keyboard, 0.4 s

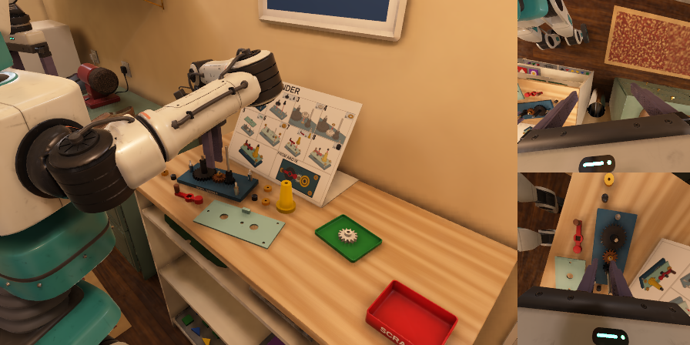R -147 516 866, 0 100 -1, 48 1 88, 28. L -630 321 949, 0 100 0, -89 0 46, 128. Base. Camera 1454, -2 54 84, 100 3 0

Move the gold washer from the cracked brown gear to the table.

R> d4 f10 w13
